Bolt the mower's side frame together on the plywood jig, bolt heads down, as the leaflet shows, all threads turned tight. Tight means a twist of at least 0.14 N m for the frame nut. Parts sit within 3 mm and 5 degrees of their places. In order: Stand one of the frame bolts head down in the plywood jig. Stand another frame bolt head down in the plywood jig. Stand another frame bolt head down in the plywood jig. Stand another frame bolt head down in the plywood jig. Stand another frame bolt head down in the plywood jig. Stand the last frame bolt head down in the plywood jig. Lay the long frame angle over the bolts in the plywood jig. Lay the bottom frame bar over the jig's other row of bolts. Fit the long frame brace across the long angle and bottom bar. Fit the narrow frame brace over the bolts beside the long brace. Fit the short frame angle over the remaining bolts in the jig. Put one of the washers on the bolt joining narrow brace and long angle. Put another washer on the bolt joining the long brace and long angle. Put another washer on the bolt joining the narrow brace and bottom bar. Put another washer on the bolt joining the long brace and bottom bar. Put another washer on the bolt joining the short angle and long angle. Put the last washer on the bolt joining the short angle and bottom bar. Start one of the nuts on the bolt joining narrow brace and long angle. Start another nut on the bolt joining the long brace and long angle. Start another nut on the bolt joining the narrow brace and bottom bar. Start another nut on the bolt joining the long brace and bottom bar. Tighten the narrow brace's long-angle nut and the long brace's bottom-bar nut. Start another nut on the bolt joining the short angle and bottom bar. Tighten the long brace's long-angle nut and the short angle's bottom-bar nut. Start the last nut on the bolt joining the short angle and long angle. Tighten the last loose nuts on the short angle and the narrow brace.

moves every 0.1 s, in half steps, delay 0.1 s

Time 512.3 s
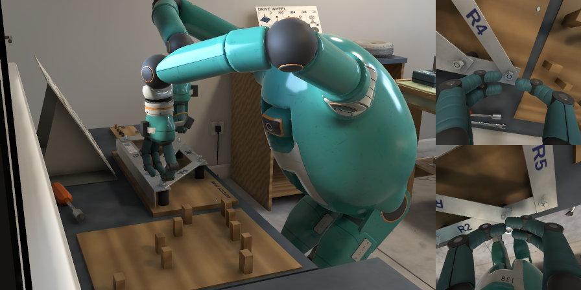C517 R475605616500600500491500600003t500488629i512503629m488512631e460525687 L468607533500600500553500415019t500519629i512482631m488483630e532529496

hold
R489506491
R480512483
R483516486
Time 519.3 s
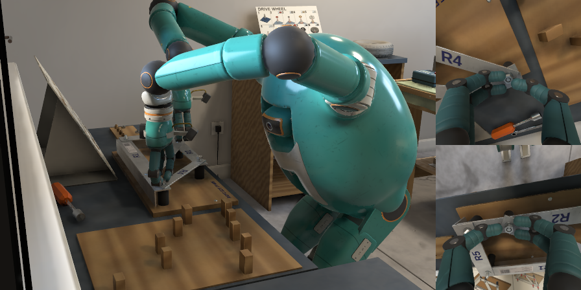C517 R475610614500600500537500407017t500482629i512516631m488516630e458528684 L468611534500600500484500401006t500513630i512488631m488491631e530532495

R497500503502390499500e497508505 Lt500498498i500505498m500502498
R496500501502392499500 Lt500493496i500508497m500503497
R496500501500392500500 L500500500500506500500t500490494i500510496m500505496
R494502502500392500500e498510507 L501500502500542500500t500492496i500508497m500503498
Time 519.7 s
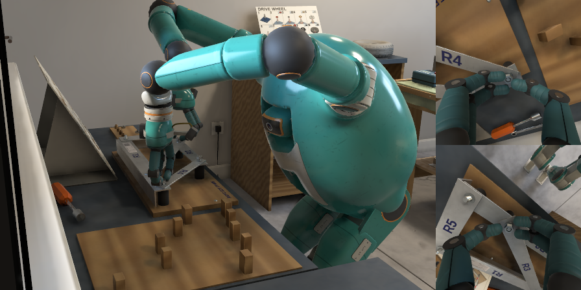C517 R474610615500600500593500464017t500482629i512516631m488516630e457530685 L468611534500600500484500401004t500512629i512488630m488495629e530532495

R494502500500390500500 L501500504501580502500i500510496m500503499
R495500497500390500500 L501502504501598502500t500492495i500511495
R497500497501392502500e498506499 L503502503500600500500t500491494i500512494m500502499
R497500497502392501500 L503502503498600501500e499506498
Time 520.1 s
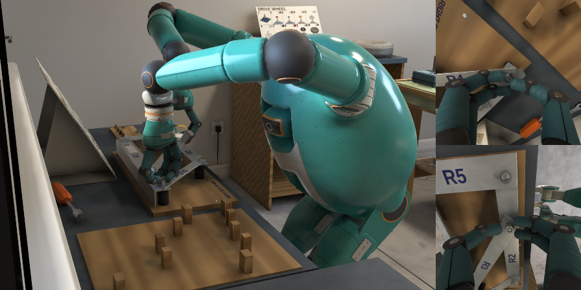C517 R473610615500600500594500535017t500482629i512516631m488516630e457533686 L468610534500600500447500415001t500511629i512487631m488498627e531534494

R499498496502398499500t500505500i500496500m500496500 L504502501499600502500t500490494i500513494m500502499
R499500498500436500500i500495500m500495500 L504502501500602500500
Rt500505500i500495500 L504502501500602500500e503508495
Rt500504500i500495500m500495500 L504502499500602500500
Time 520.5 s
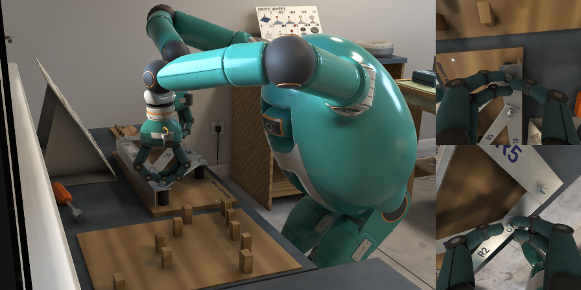C517 R472610614500600500542500591011t500485629i512513631m488514630e456535686 L469610535500600500401500485000t500511629i512487632m488500626e531537494

R500500500500500500500t500503500i500495500m500500501 L505502496500602500500
Rt500498500i500495500 L505502496500600500500e505506494
Ri500495500m500501500 L505502496501600502500
Rt500503498i500498499m500496498 L503502495501600502500
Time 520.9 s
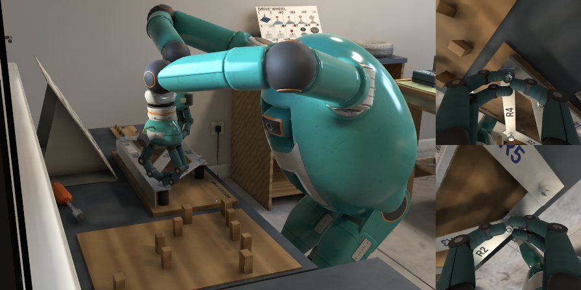C517 R472610614500600500540500591005t500488630i512508631m488513631e456535686 L470610535500600500419500558000t500511629i512487632m488500627e531538493

Rt500508496i500497497m500493496 L502502493500600500500
Rt500511494i500495495m500490495 L502502493500600500500e501506498
R500500500500506500500 L502502493500600500500
R501500502500542500500t500510494i500496498m500489495 L500502492501602502500
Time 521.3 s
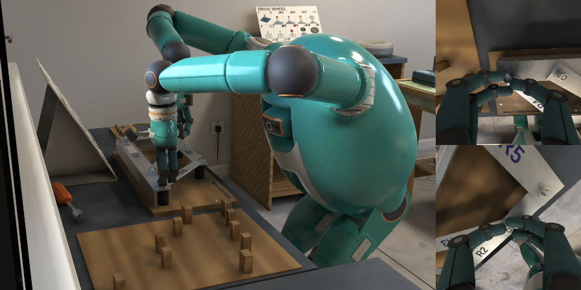C517 R472610614500600500541500591003t500488629i512504628m488512631e456535686 L471610534500600500481500598000t500511629i512487632m488500627e532540492

R501500502500582500500e503490503 L498502492501602502500
R503500503500600500500t500510494m500488494 L498502492498602501500e501506498
R505500503500602500500i500499500 L498502492498602501500t500491495i500514492e500500500
R504502501500602500500 L496504493500602500500
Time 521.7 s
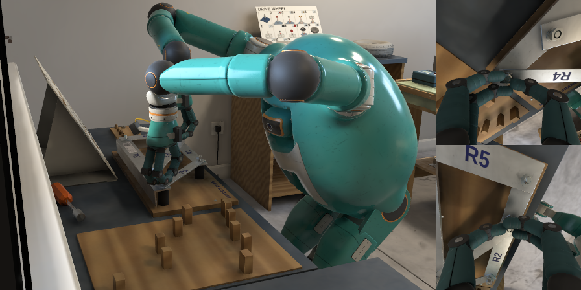C517 R473610615500600500580500560000t500489629i512500626m488513632e457533686 L471610533500600500555500584000t500511629i512487632m488500627e532542491

R504502501498602501500e504490499 L494504493500600500500
R504502499498602501500 L494502495501600502500
R504502499499604498500 L494502495501602502500
R505500496499602498500e503488495 L495502497498602501500e496504501
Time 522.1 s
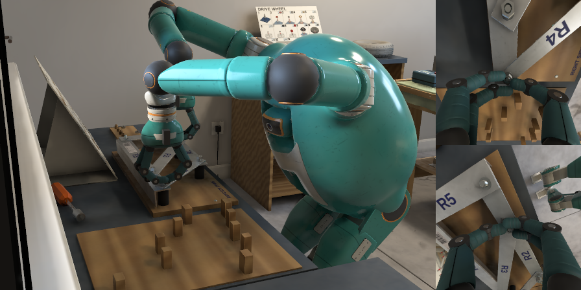C517 R473610615499600500600501497000t500489630i512500627m488513632e457531686 L470610533500600500595500532000t500511630i512487632m488500627e532544490

R505502496500602500500 L495502497498594501500t500493496i500510494
R503502495500602500500 L496502499500560500500t500498499i500504498
R503502495498602501500e504488493 Lt500501500i500499500m500499500
R502502493498604501500 Lt500502500i500498500m500498500
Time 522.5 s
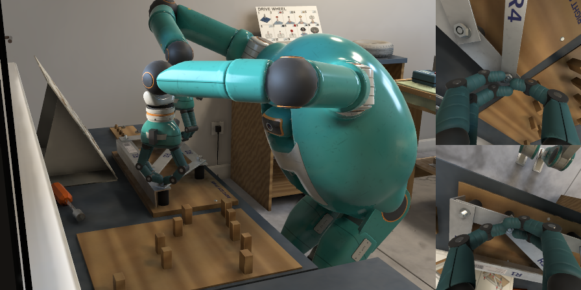C517 R474610615500600500563500422000t500489629i512500627m488513632e458529684 L469611533500600500592500460000t500511630i512487632m488500627e532545490

R500500494500602500500 L499502498t500504500i500496500m500496500
R500500494500602500500e503486491 Lt500505500i500495500m500495500
R498502494498602501500 Lt500505499i500495499m500488502
R498502494498602501500e504486493 Lt500503500i500498499m500488503
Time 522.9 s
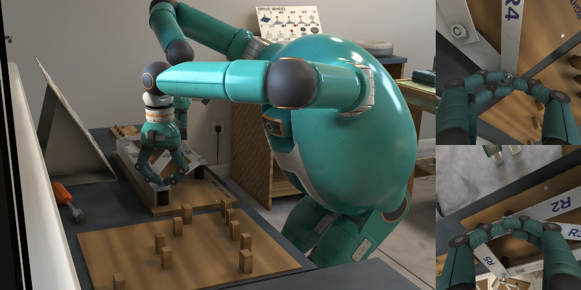C517 R475610614500600501500501400000t500489629i512500627m488513632e459526683 L469611532500600500591500459005t500514630i512485632m488498626e532545490

R496500493498602501500 Li500501499m500490503
R496500495500602500500 Lm500494502
R494502495498602501500e505488494
R494502495498602501500
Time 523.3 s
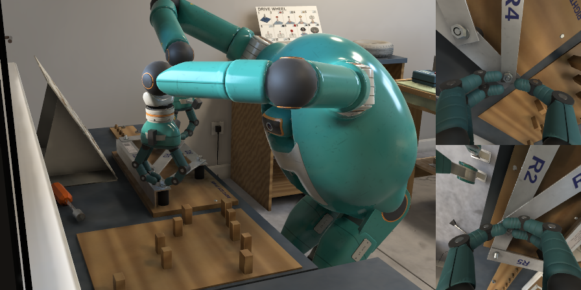C517 R475610613500600501424500435000t500489629i512500627m488513632e459524681 L469611532500600500591500459017t500518630i512483631m488485629e532545490

R495500497498602501500e507486494 Lm500499501
R493500498499604498500
R494502500499602498500e507486496
R494502500498602501500
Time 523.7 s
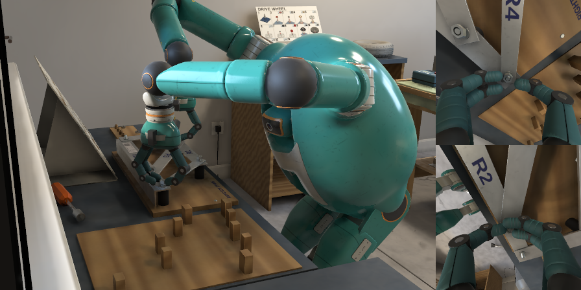C517 R474610613500600500400500507000t500489630i512500627m488513632e461521680 L469611532500600500591500459017t500518630i512483631m488484630e532545490

R494502502500604500500
R497502503500604500500i500499500m500487493e507486496
R497502503500594500500t500508496m500489495
R499500502500558500500t500503499m500496499
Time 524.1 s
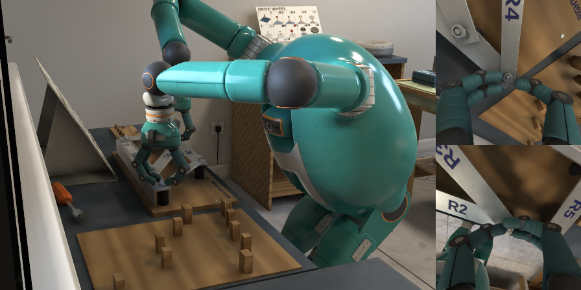C517 R473610613500600500434500575000t500489630i512500627m488513632e462518679 L469611532500600500591500459017t500518630i512483631m488484631e532545490

R498500501500522500500t500499500i500501500m500501500
R500502500t500497500i500503500m500502500
Rt500496500i500504500m500504500
R500502500500498500500t500495500i500505500m500505500
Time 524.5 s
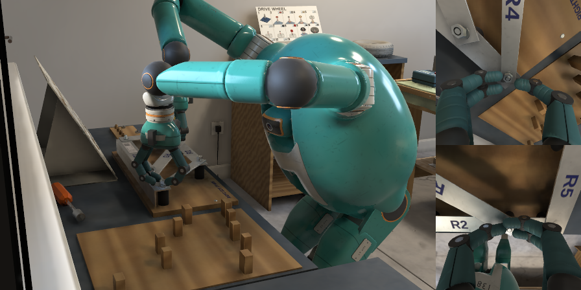C517 R472610613500600500456500590002t500488630i512501627m488514632e463517679 L469611532500600500591500459017t500518630i512483631m488484631e532545490

R500500500t500495499i500512502m500505499
Ri500511503m500501499
Ri500510503m500499499
hold
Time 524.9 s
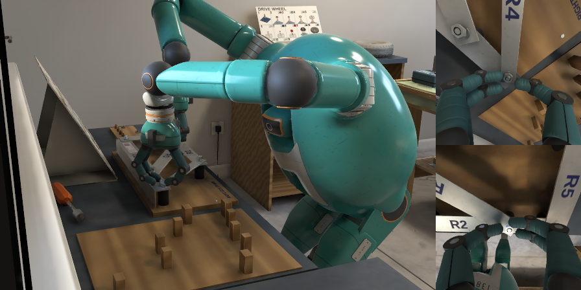C517 R472610613500600500456500590015t500483629i512510628m488518631e463517679 L469611532500600500591500459017t500518630i512483631m488484631e532545490

hold
R502500499500456500500t500500501 L502500501500454500500
R504502499500410500500e494510502 L505500503500410500500
R504502499500394500500 L505500503500394500500
